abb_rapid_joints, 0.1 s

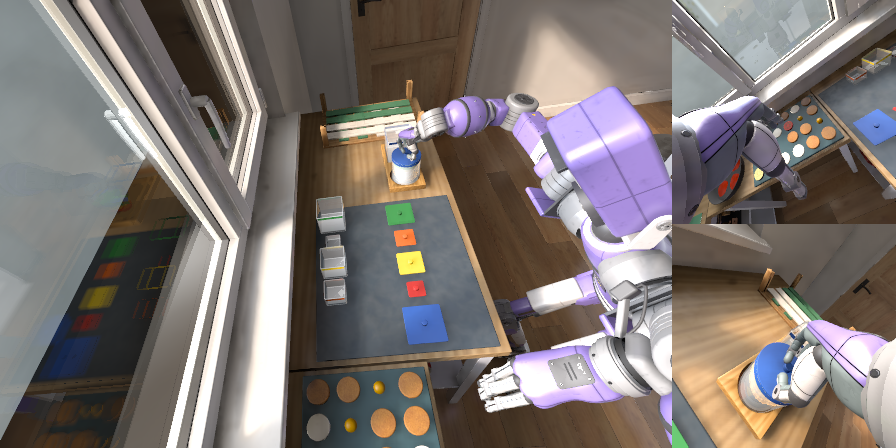R joints 145 94 -100 113 -126 95 -99, 433 -534 131, 2 -2 -100, 39 -92 3, 9, tips 17 29 107, 18 63 108, 6 44 64, -10 42 57. L joints 156 71 -67 120 97 -106 50, 407 271 338, 0 0 -100, -100 0 0, 96, tips 15 12 123, 21 -106 124, 4 -106 125, -13 -107 122. Torso joints 285. Base. Camera 626 380 915, 8 -63 -77, -99 5 -13
T_ROB_R: MoveAbsJ [145.3,94.1,-99.5,113.2,-126.0,95.2,-98.8], vmax, fine, tool0;
T_ROB_R: g_MoveTo 9.1;
T_ROB_R: Set_thumb [17.3,29.5,107.0];
T_ROB_R: Set_index [18.1,62.8,107.8];
T_ROB_R: Set_middle [6.5,44.4,63.5];
T_ROB_R: Set_ring [-9.9,42.0,56.9];
T_ROB_L: MoveAbsJ [156.3,71.0,-67.0,120.4,97.3,-106.0,50.1], vmax, fine, tool0;
T_ROB_L: g_MoveTo 96.0;
T_ROB_L: Set_thumb [15.1,12.0,123.1];
T_ROB_L: Set_index [21.1,-105.7,124.2];
T_ROB_L: Set_middle [4.0,-106.2,125.3];
T_ROB_L: Set_ring [-12.5,-106.9,121.5];
Set_torso [284.9];
Set_base [0.0,0.0,0.0];

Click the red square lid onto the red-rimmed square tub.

T_ROB_R: MoveAbsJ [144.1,92.7,-97.9,120.1,-124.3,96.0,-97.1], vmax, fine, tool0;
T_ROB_R: g_MoveTo 7.9;
T_ROB_R: Set_thumb [17.3,30.6,106.0];
T_ROB_R: Set_index [18.1,62.9,107.7];
T_ROB_R: Set_middle [6.5,42.9,70.8];
T_ROB_R: Set_ring [-9.9,41.0,62.6];
Set_base [0.1,0.1,0.0];
